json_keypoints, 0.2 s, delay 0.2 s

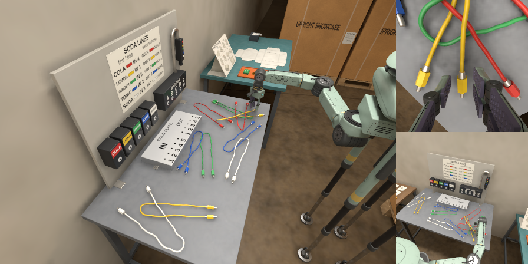R 724 -320 45, -2 -3 -100, 85 -53 0, 32. Base. Camera 588 977 915, 30 -68 -66, -92 -40 -1
{"arm": {"points": [726.2, -316.5, 164.9, 701.7, -305.8, 45.0, 746.3, -333.6, 44.9]}, "base": [0.0, 0.0, 0.000]}

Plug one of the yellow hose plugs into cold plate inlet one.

{"arm": {"points": [724.9, -317.5, 143.7, 701.3, -306.4, 23.7, 745.9, -334.1, 23.8]}}
